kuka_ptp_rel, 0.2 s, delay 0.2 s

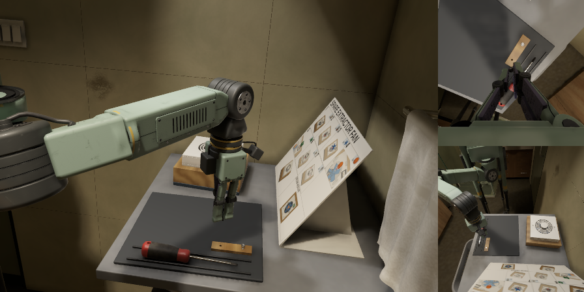R joints 73 106 -82 106 -72 93 22, 675 -141 108, 0 0 -100, 22 -98 0, 8. Torso joints 579. Base. Camera 496 -749 522, 24 89 -39, 97 -23 7

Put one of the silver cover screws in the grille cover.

PTP_REL {A1 -5.32, A2 1.51, A3 -0.22, A4 -0.86, A5 1.60, A6 -0.46, A7 5.78}
GRIP(0.0)
